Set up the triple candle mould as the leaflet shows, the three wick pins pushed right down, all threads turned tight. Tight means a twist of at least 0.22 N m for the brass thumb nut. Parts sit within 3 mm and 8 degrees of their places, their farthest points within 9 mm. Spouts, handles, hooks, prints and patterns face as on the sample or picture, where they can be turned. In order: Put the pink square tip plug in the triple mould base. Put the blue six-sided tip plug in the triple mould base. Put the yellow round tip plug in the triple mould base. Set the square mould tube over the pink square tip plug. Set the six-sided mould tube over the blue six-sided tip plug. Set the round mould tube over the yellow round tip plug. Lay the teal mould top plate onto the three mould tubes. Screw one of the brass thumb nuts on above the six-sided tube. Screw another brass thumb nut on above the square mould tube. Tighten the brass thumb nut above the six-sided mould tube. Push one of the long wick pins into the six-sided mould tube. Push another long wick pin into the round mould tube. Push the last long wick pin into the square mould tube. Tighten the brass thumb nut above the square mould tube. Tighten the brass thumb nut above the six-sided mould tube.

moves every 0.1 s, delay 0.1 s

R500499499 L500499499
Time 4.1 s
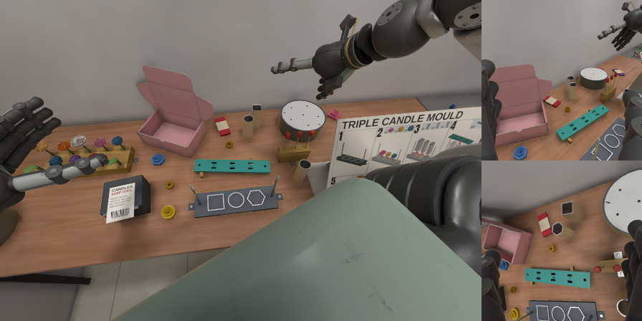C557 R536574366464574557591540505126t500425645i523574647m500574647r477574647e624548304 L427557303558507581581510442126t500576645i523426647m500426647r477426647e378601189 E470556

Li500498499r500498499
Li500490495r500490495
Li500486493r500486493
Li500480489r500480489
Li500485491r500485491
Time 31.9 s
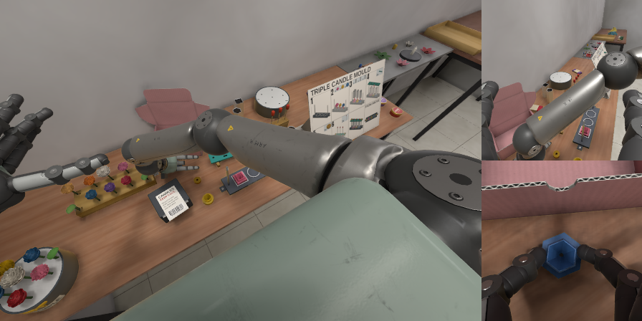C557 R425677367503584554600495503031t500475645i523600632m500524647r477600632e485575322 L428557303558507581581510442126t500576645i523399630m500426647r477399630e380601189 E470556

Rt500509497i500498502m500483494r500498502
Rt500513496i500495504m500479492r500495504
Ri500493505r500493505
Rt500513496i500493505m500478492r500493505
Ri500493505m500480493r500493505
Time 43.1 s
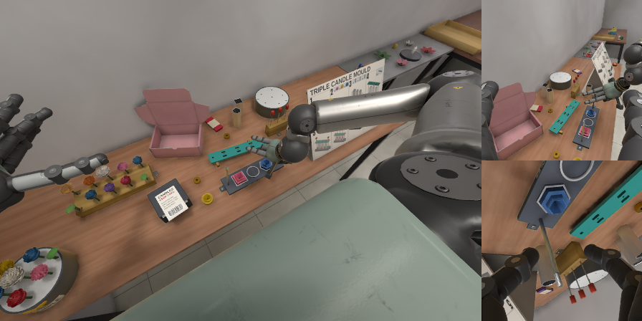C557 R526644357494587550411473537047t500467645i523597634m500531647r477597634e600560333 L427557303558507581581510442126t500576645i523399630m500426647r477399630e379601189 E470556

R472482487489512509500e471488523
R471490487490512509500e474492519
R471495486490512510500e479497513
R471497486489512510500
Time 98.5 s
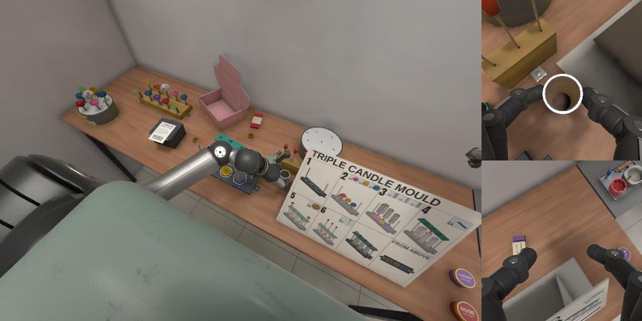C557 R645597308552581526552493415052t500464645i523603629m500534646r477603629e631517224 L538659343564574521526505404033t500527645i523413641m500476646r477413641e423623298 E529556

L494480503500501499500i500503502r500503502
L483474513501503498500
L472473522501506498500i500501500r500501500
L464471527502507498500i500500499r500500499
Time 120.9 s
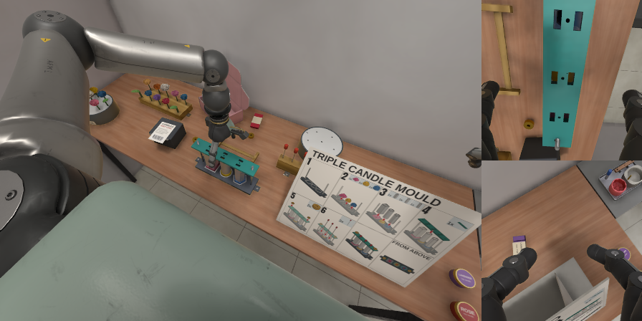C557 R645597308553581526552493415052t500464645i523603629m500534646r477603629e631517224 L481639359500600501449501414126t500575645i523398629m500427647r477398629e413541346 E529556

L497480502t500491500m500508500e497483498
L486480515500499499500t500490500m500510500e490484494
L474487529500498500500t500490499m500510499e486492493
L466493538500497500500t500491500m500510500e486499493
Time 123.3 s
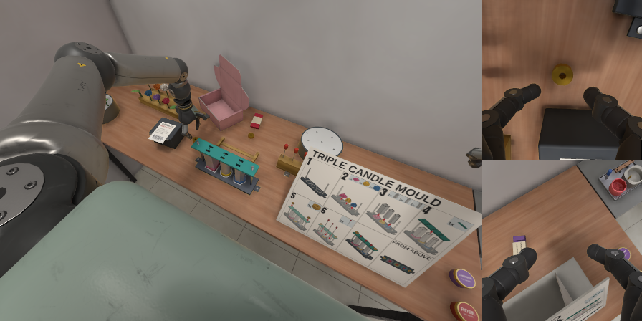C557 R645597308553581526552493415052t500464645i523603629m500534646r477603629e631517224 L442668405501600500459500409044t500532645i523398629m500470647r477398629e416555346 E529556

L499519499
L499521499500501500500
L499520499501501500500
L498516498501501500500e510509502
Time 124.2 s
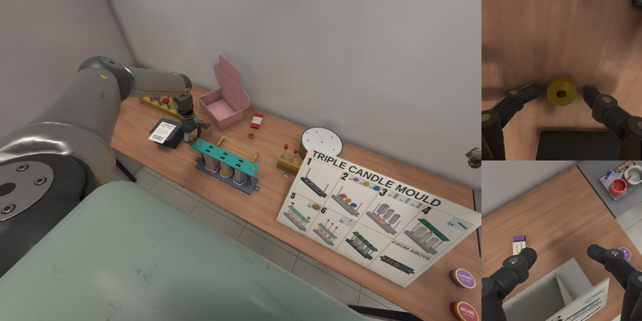C557 R645597308553581526552493415052t500464645i523603629m500534646r477603629e631517224 L441680405500600500457500410044t500532645i523398629m500470647r477398629e421562347 E529556

hold
L501499499
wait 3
Lt500497500m500504500
Lt500495500m500505500
Lm500505500
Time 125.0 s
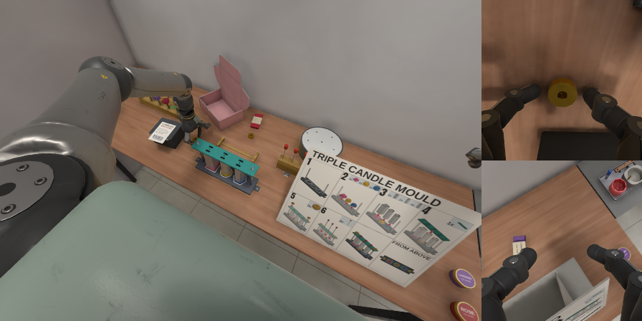C557 R645597308553581526552493415052t500464645i523603629m500534646r477603629e631517224 L442680405500600500457500410039t500530645i523398629m500473647r477398629e422562347 E529556

Lt500495500m500505500
Lt500495500m500505500
Lt500495500m500505500
Lt500495500m500505500
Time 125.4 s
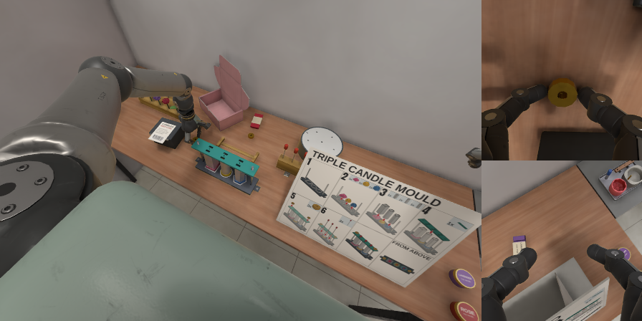C557 R645597308553581526552493415052t500464645i523603629m500534646r477603629e631517224 L442680405500600500457500410029t500525645i523398629m500478647r477398629e422562347 E529556

Lt500499500m500501500
Lt500496499i500501501m500508498r500502502
Lt500491497i500504503m500514495r500504504
Lt500488496i500507506m500518493r500506505
Lr500506505
Lt500488496i500506505m500518493r500506505
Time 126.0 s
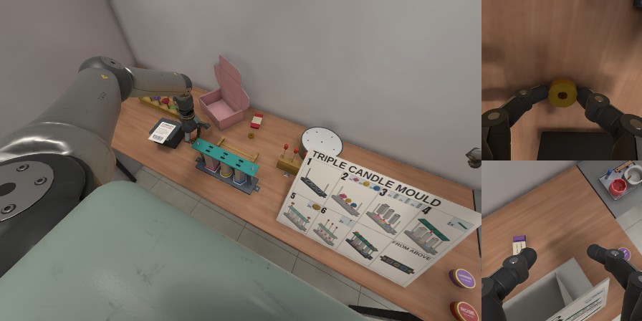C557 R645597308553581526552493415052t500464645i523603629m500534646r477603629e631517224 L442680405500600500457500410025t500524645i523403634m500480646r477403634e422562347 E529556

Li500506505r500506505
Lt500490497i500506505m500515495r500507505
Lt500493498i500505503m500510497
Lt500495499i500502502m500508498r500503502
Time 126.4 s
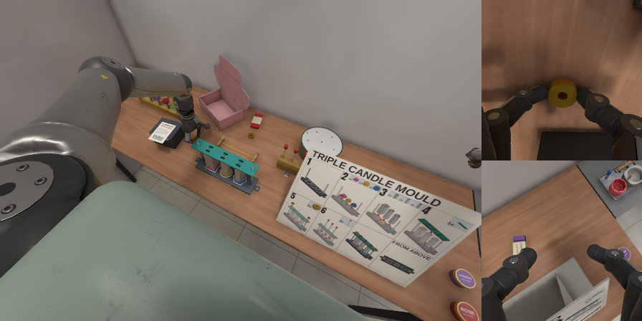C557 R645597308553581526552493415052t500464645i523603629m500534646r477603629e631517224 L442680405500600500457500410025t500524645i523410639m500480646r477410639e422562347 E529556

L500494498r500503502
L500484498i500497498
L500471499r500501501
L500459499
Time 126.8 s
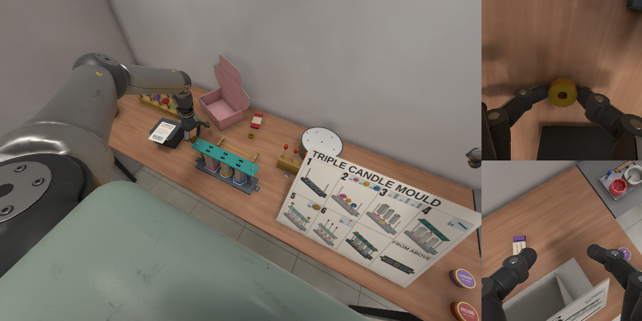C557 R645597308553581526552493415052t500464645i523603629m500534646r477603629e631517224 L442674405500600501457501410026t500524645i523410639m500480647r477412641e418558347 E529556

L501450497t500493498m500509497r500499499
L502446496499501500500t500492498m500511496r500498499
L507448492t500491497i500501501m500513495r500499499e491473497
L514451487500502500500t500490497m500515495e491475495
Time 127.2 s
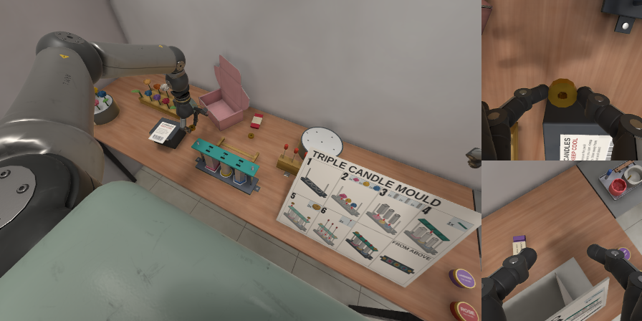C557 R645597308553581526552493415052t500464645i523603629m500534646r477603629e631517224 L443652404500600500456500410026t500524645i523409639m500480646r477413641e411546345 E529556

L522458479500503500500t500489496i500502501m500516494e491480495
L529470471499504500500t500488496m500518493e495487497
L535481466499505500500r500497498e501491500
L538490463499506500500
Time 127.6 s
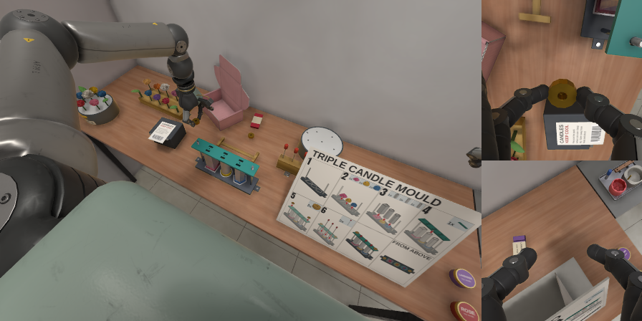C557 R645597308553581526552493415052t500464645i523603629m500534646r477603629e631517224 L455639393500600501451501413025t500523645i523415643m500480646r477415642e407539342 E529556

L539496462500506500500
L540498462500506500500
L540499462499506500500t500492498m500513496
L539499462499506500500t500495499m500508498e520497509
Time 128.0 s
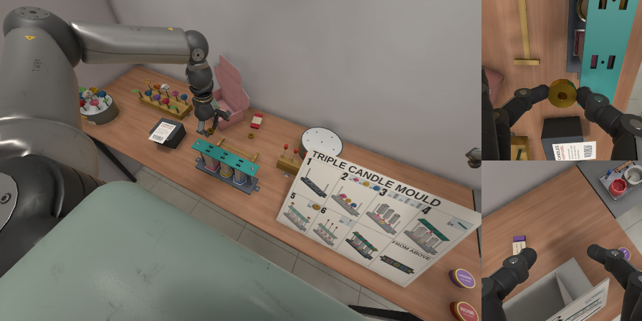C557 R645597308553581526552493415052t500464645i523603629m500534646r477603629e631517224 L472638377500600501443501418025t500523645i523416643m500480646r477415642e410539344 E529556

L539500462500506499500i500494496r500495497e524497509
L538499463500506499500e525498509
L538499462500506500500i500494496
L538499463500505500500
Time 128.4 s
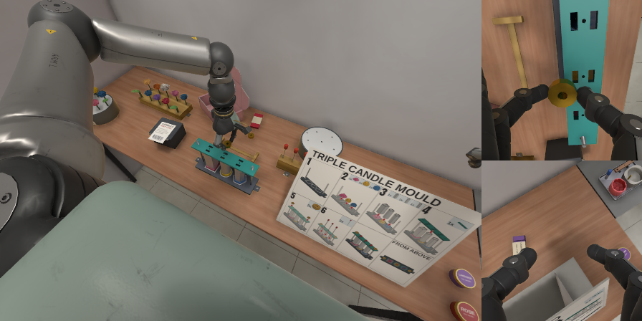C557 R645597308553581526552493415052t500464645i523603629m500534646r477603629e631517224 L488638361500600501436501423026t500524645i523414642m500480647r477411640e421538348 E529556

L538499464499505499500
L536500465499505499500e536500507
R499499499 L530500471500505499500
L522499478500504500500
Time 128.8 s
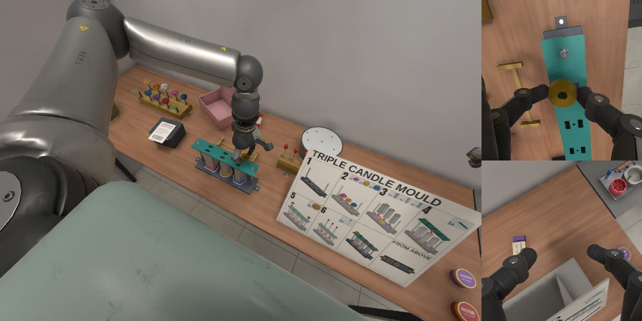C557 R645596308552581526552493415052t500464645i523603629m500534646r477603629e631517224 L503637347501600501430501428026t500524645i523413641m500480647r477410639e434537351 E529556

L513498486i500496497r500499499
L504499494
L500499499500500499500
hold
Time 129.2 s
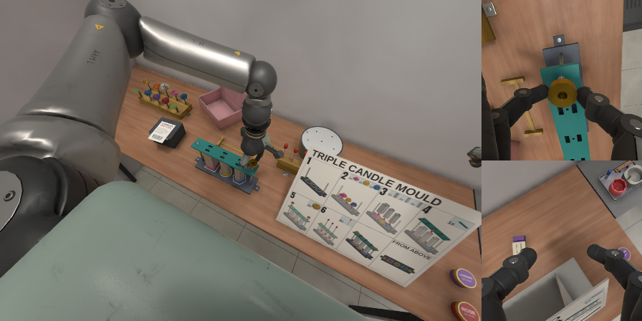C557 R645596308552581526552493415052t500464645i523603629m500534646r477603629e631517224 L507637343501600500429501429026t500524645i523413641m500480647r477412641e438538352 E529556

hold
hold
L499500499
hold
L498500500
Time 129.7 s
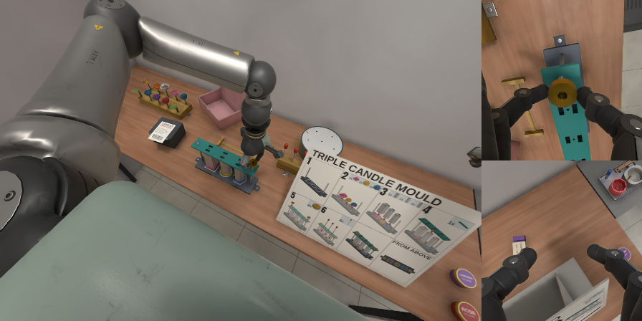C557 R645596308552581526552493415052t500464645i523603629m500534646r477603629e631517224 L507637343501600500429501430026t500524645i523413642m500480647r477413641e438538352 E529556

hold
L499499500
hold
hold
L499504500500500501500
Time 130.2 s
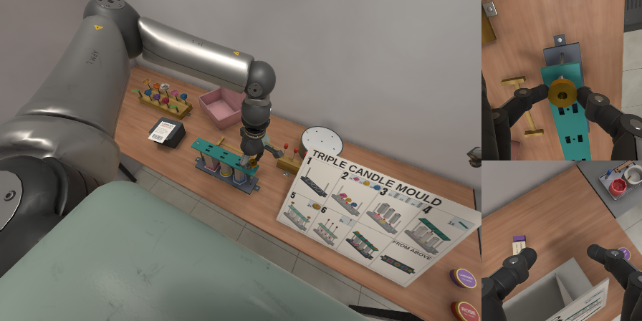C557 R645596308552581526552493415052t500464645i523603629m500534646r477603629e631517224 L507638344501600500429501430026t500524645i523413642m500480647r477413641e438538352 E529556

L499509501
L499511501500500501500
L499510500
L499509499
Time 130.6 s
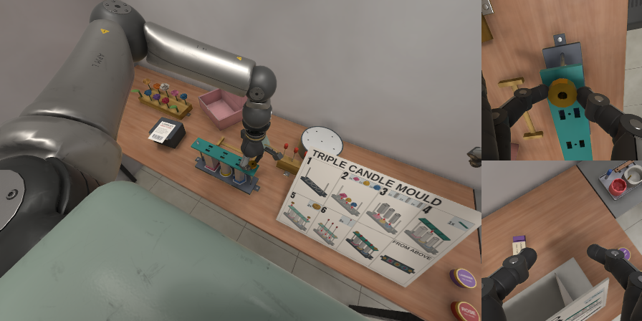C557 R645596308552581526552493415052t500464645i523603629m500534646r477603629e631517224 L507642344500600500429500430026t500524645i523413642m500480647r477413641e440540352 E529556

L499507499
L499504499
hold
Lt500493498m500509497
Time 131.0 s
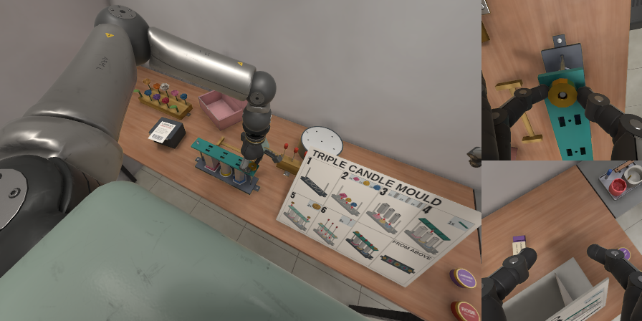C557 R645596308552581526552493415052t500464645i523603629m500534646r477603629e631517224 L507644344500600500429500430026t500524645i523413642m500480647r477413641e440542352 E529556

Li500496498m500510497r500497498
L499500499500504500500t500491497m500512496
L499500499500522500500t500489497i500497498m500516495e505494500
L499500499500542500500t500487496i500500499m500519493r500498499
L499500499500551500500t500486495i500502501m500521492
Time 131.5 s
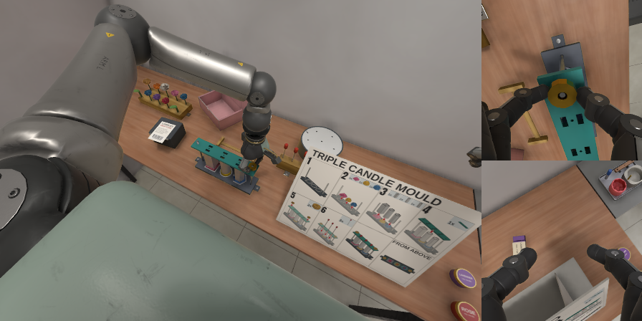C557 R645597308553581526552493415052t500464645i523603629m500534646r477603629e631517224 L507645344500600500415500447025t500524645i523410640m500480646r477412641e441540352 E529556

L499500499500554499500t500484494i500503502m500523490
L499500499500555499500t500482494i500506503m500526489e506491499
L499500499500554500500t500481493i500504502m500528488
L500500499501554500500
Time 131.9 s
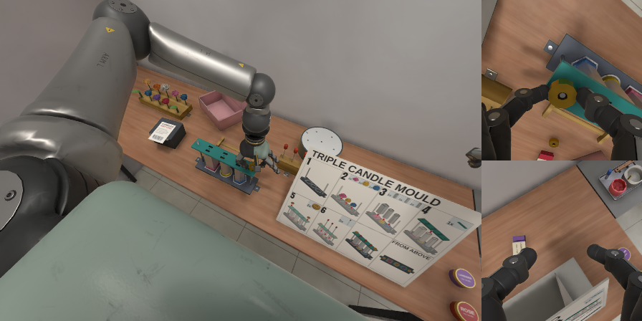C557 R645597308553581526552493415052t500464645i523603629m500534646r477603629e631517224 L507645344500600500403500524024t500523645i523415642m500481646r477411640e443537352 E529556

L499500499501553499500i500503502e505491499
L499499499500554499500i500504502
L499500499500553500500
L499500499500554500500i500501500
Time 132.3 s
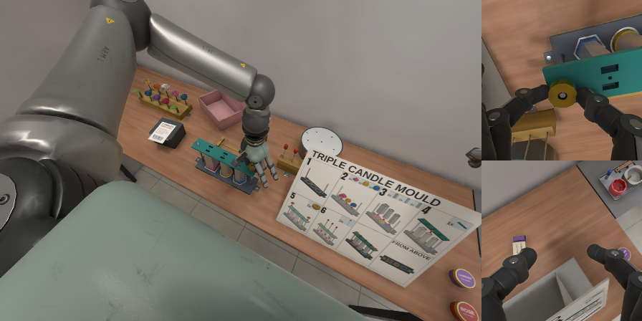C557 R645597308553581526552493415052t500464645i523603629m500534646r477603629e631517224 L507645344500600500449500586024t500523645i523419644m500481646r477411640e444533352 E529556

L500500499500553500500i500501500e507490499
L500500499501553499500
L499499499501554499500i500502501e500501500
L499500499500553500500
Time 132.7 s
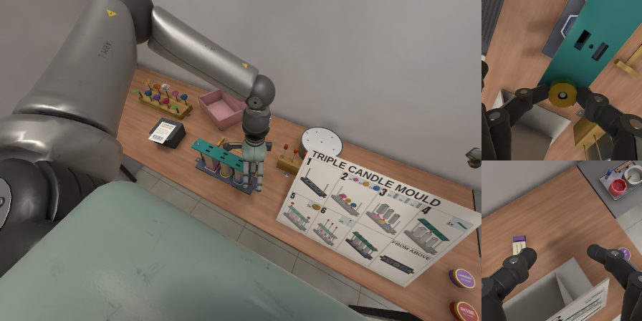C557 R645597308552581526552493415052t500464645i523603629m500534646r477603629e631517224 L506645344500600500525500597024t500523645i523421645m500481646r477411640e445531351 E529556

L499500499500554500500e502502500
L499499499500554500500e502501500
L500500499500554499500
L500500499500554499500e502500500
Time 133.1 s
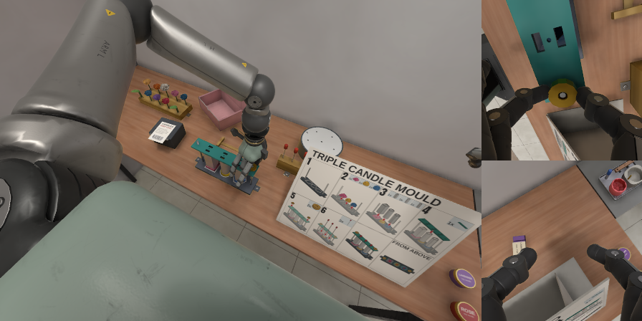C557 R645597308552581526552493415052t500464645i523603629m500534646r477603629e631517224 L506645344499600500587501549024t500523645i523422645m500481646r477411640e445530351 E529556

L500499499501553499500e499504501
L500500500501554499500
L500500500500554500500e504500500
L500499499500554500500e502501500
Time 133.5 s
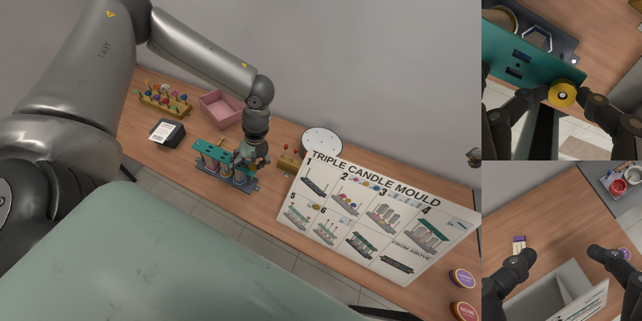C557 R645597308553581526552493415052t500464645i523603629m500534646r477603629e631517224 L507645344500600500596500472024t500523645i523422645m500481646r477411640e446530351 E529556

L500500499501554499500
L500500499500554499500e499504501
L500499499500554500500
L500500499500554500500
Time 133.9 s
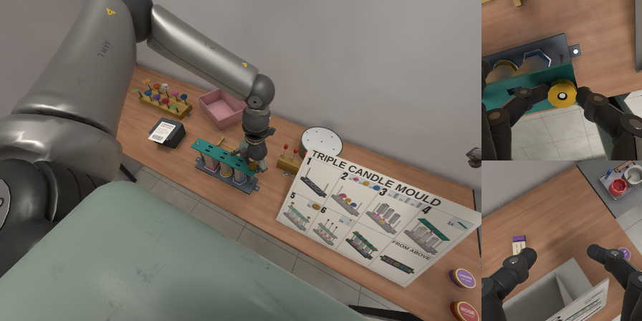C557 R645597308552581526552493415052t500464645i523603629m500534646r477603629e631517224 L507645344500600500547500412024t500523645i523422645m500481646r477411640e446531351 E529556

L500500499500550499500
L500499499500531499500
hold
L499500499500502500500
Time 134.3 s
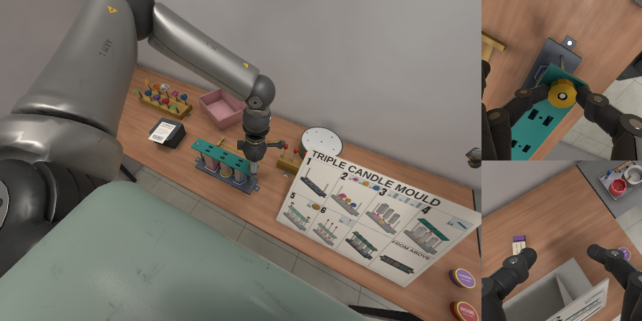C557 R645597308552581526552493415052t500464645i523603629m500534646r477603629e631517224 L507645344500600500491500400024t500523645i523422645m500481646r477411640e447528351 E529556

hold
Lt500486495m500521491
Lt500495499m500508498
Lt500501500m500500501
Lm500499500
Lt500501500
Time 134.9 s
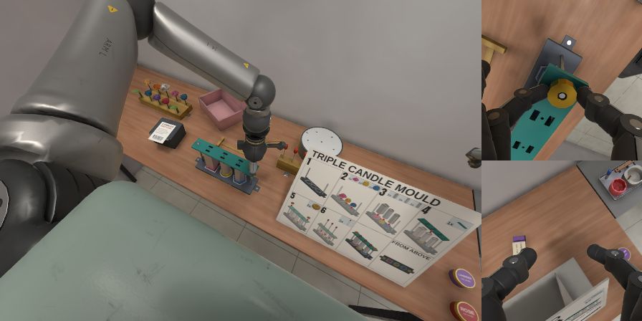C557 R645597308552581526552493415052t500464645i523603629m500534646r477603629e631517224 L507645344500600500491500400028t500525645i523422645m500478647r477411640e447528351 E529556

Lt500501500m500500499
Lt500503500m500498500
Lt500507500i500492496m500492500r500496497
Lt500508500i500486492m500491500r500493495
Lt500505500i500483489m500494500r500490492
Lt500501500i500487491
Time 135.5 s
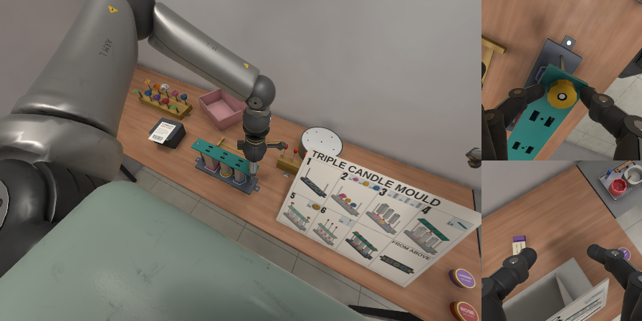C557 R645597308552581526552493415052t500464645i523603629m500534646r477603629e631517224 L507645344500600500491500400041t500531645i523413641m500471647r477407637e447529351 E529556

Li500489492
L500499500500496500500r500493494
L499499500500477500500i500494496r500494494
L499499499500457500500r500493494
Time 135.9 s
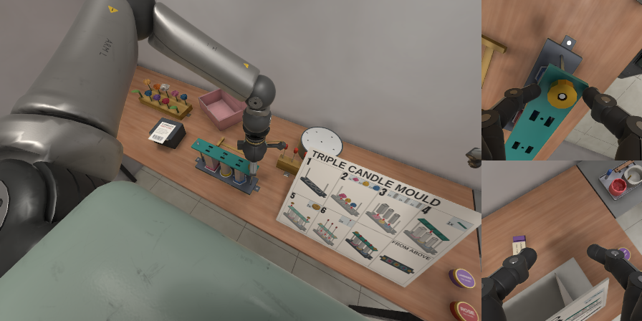C557 R645597308552581526552493415052t500464645i523603629m500534646r477603629e631517224 L507645344500600500497500400043t500531645i523400632m500470647r477402633e446529351 E529556

L499500499500447500500
L499500500500445500500e498508501
L499499500500445500500i500498498r500499499
L499499499500445500500
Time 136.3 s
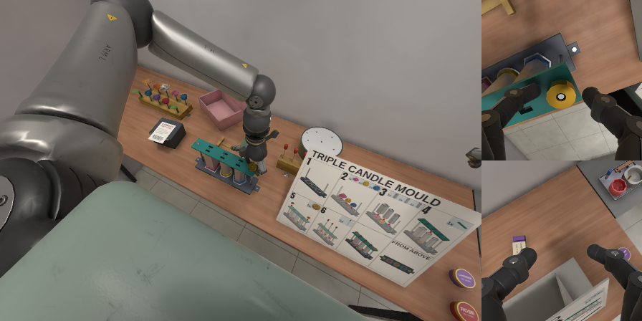C557 R645597308552581526552493415052t500464645i523603629m500534646r477603629e631517224 L507645344500600500568500427043t500531645i523399631m500470647r477397629e444533352 E529556

L499499499500445500500
L498499500500445500500
L498499500500445501500
L499500499499445500500e501508500
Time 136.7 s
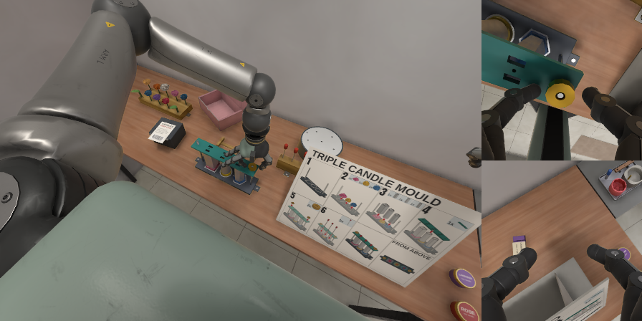C557 R645596308552581526552493415052t500464645i523603629m500534646r477603629e631517224 L507645345500600501600500500043t500531645i523399631m500470647r477398629e442538352 E529556

L500500499499444500500
L499499499500445500500
L499499499500445501500
L499500499500445501500
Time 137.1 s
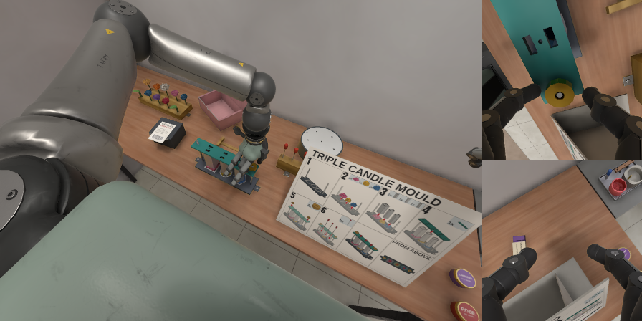C557 R645596308552581526552493415052t500464645i523603629m500534646r477603629e631517224 L507645344500600500568500574043t500531645i523399631m500470647r477398629e440541352 E529556

L499500500500445500500e499507500
L499499500500445500500
L499499499500445500500e499504500
Re500503502 L499500499500444500500e502498500
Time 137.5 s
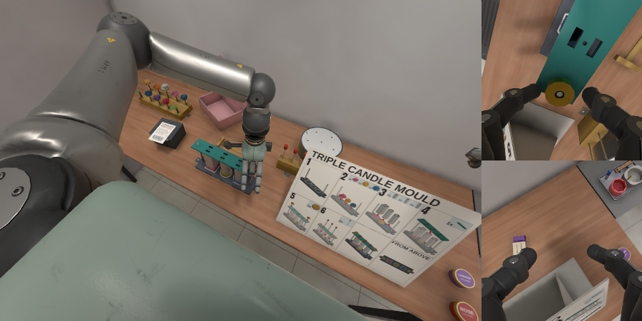C557 R645597308553581526552493415052t500464645i523603629m500534646r477603629e631518224 L507646344500600500493500600043t500531645i523399631m500470647r477398629e440545352 E529556

L499499499500444500500
L500498499500445500500e500504500
Re499500503 L499500499499445500500e503498500
L499499500500445500500
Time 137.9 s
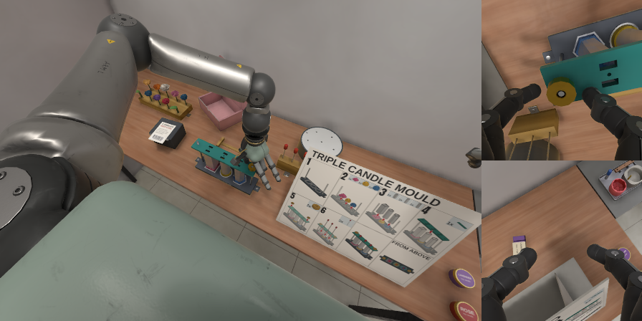C557 R645597308552581526552493415052t500464645i523603629m500534646r477603629e631517224 L507645344500600500422500562043t500531645i523399631m500470647r477398629e440544352 E529556

L499499499500445501500e502501501
L499499498499445500500
Re500500501 L499499499500445500500e502497500
L498500500500444500500
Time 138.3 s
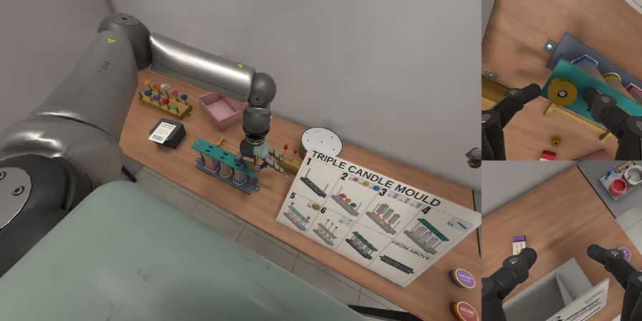C557 R645597308552581526552493415052t500464645i523603629m500534646r477603629e631517224 L507645344500600500401500485043t500531645i523399631m500470647r477398629e439544352 E529556

Re499500503 L499499500500445500500e501502500
L499499499500448500500
L499499499500467500500
hold
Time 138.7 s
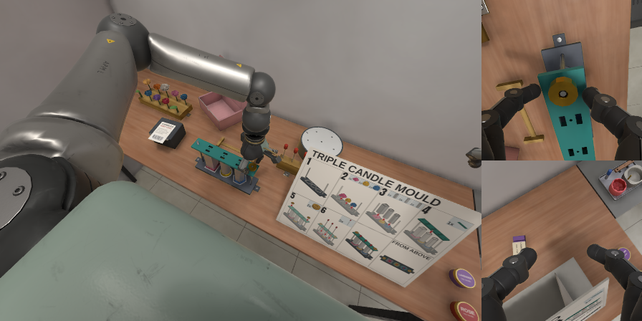C557 R645597308552581526552493415052t500464645i523603629m500534646r477603629e631517224 L507645344500600500439500421043t500531645i523399631m500470647r477398629e439546352 E529556

hold
L499499499500500500500
hold
Lt500498500i500498498m500502500
L500499499500498500500t500495500m500505500
L500499499500495500500m500505500
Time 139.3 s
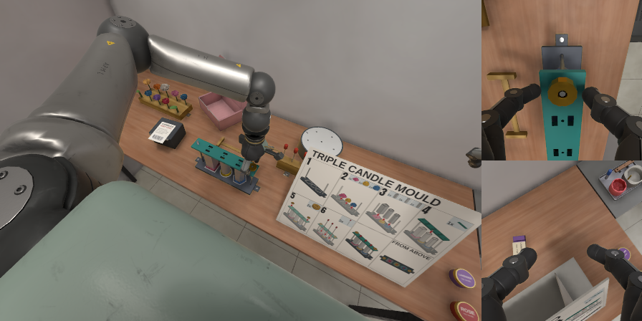C557 R645597308552581526552493415052t500464645i523603629m500534646r477603629e631517224 L507645344500600500443500418041t500530645i523399631m500471647r477398629e439546352 E529556

L499500499500494500500t500495500m500505500
L499500499500495500500t500495500m500505500
L499499499500497500500t500495500m500505500
Lt500495500m500505500
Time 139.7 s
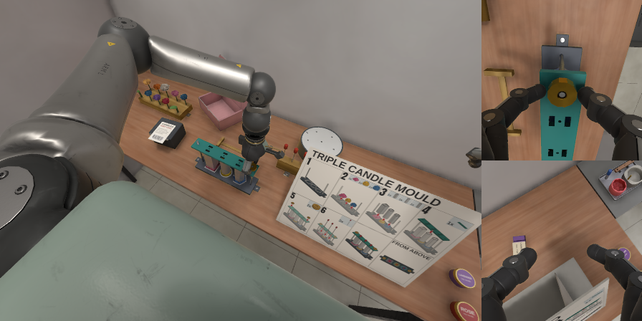C557 R645597308552581526552493415052t500464645i523603629m500534646r477603629e631517224 L507645344500600500449500414030t500525645i523400631m500477647r477398629e439546352 E529556

Lt500499500m500502500
Lt500488496i500499499m500519493r500502502
Lt500477490i500502502m500535482r500505504
Lt500468484i500505504m500545472r500506505
L500499499500504500500t500469484i500507505r500506505
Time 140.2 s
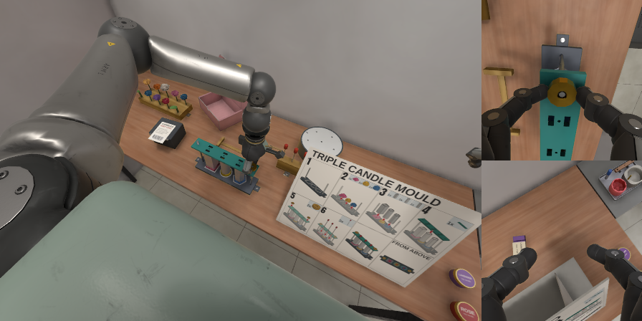C557 R645597308552581526552493415052t500464645i523603629m500534646r477603629e631517224 L507645344500600500449500414024t500522645i523401633m500480646r477401632e439546352 E529556

L500499499500523500500t500469484i500507505r500506505
L500499499500543499500i500507505m500544473r500506505e504491500
L500499499500553499500i500507504r500507505
L500498499501556500500t500470485i500507504
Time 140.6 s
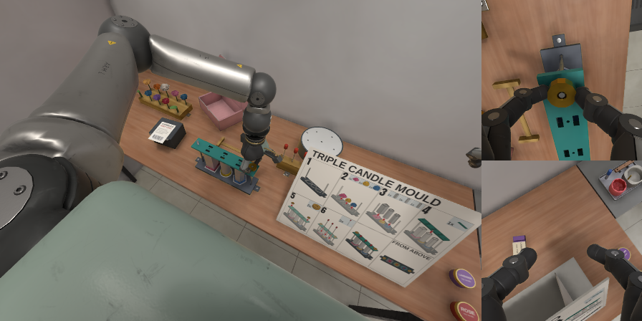C557 R645596308552581526552493415052t500464645i523603629m500534646r477603629e631517224 L507645344500600500418500443023t500521644i523409639m500480646r477407638e440543352 E529556

L500498499500555500500
L500499499500555500500i500506503r500502501e506491500
L500499498500555499500i500506503r500502501
L500498498500556499500
